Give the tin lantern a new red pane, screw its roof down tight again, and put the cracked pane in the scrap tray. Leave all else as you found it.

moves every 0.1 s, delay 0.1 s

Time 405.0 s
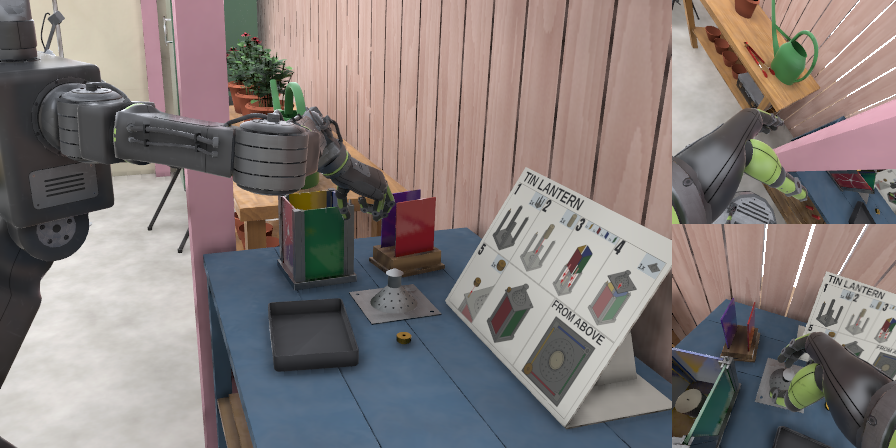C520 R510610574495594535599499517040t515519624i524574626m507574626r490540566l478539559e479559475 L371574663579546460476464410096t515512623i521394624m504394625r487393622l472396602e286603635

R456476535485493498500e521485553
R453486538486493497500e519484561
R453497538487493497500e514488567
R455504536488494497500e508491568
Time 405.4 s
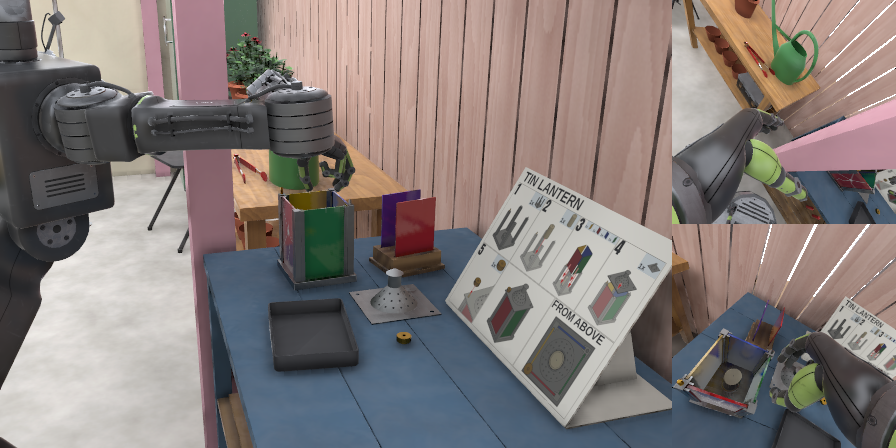C520 R488602590497599512596499528040t515519624i524574626m507574626r490540566l479539560e489551503 L371574663579546460476464410096t515512623i521394624m504394625r487393622l472396602e286603635

R459508532489495497500e502493565
R471512521493496498500
R485513511497498499500
R495509502499499500500
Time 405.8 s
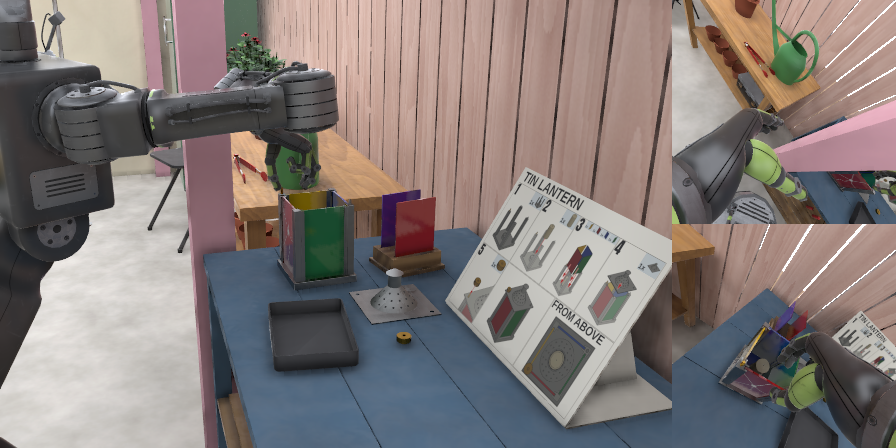C520 R476607600500600500594500533040t515519624i524574626m507574626r490540566l479539560e489550523 L371574664579546460476463410096t515512623i521394624m504394625r487393622l472396602e286604636

hold
hold
hold
hold
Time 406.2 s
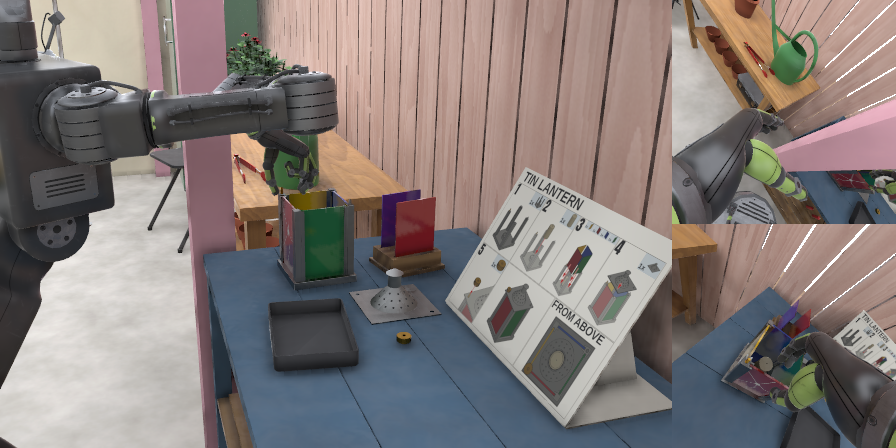C520 R475608600500600500594500534040t515519624i524574626m507574626r490540566l479539560e489551524 L371574663579546460476464410096t515512623i521394624m504394625r487393622l472396602e286604636

R500507499t500511501i500488500m500489500
R501515498t500503500i500498500m500497499
R501518497t501511498i499494499m500494498r500500498l500500498
R500516498t500505500i500495500m500495500r500500501l501500500
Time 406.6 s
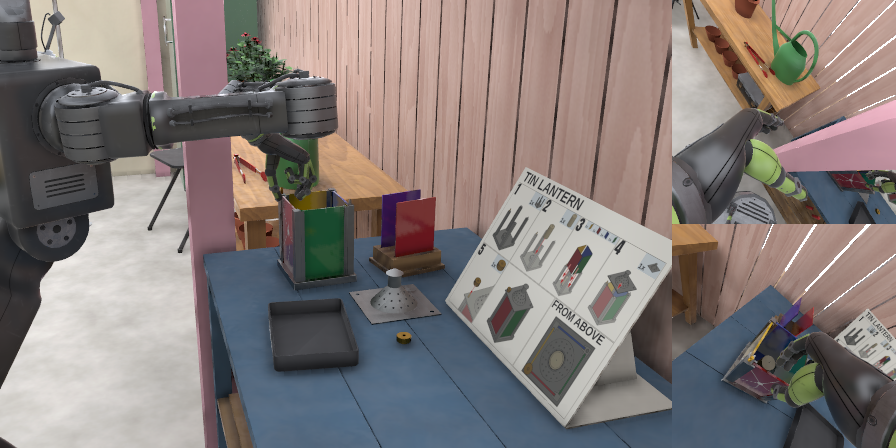C520 R476612600500600500594500534028t515525624i524569626m507568625r490540566l479539559e489552524 L371574664579546460476463410096t515512623i521394624m504394625r487393622l472396602e286604636

R500513499t500503500i500495500m500496500r500500501
R500512498t500501501i501496500m500497501r500500501l500500501
R500507498t500504499i500497499m500498499
Rt501512497i499493498m499494498r500500497l500500498
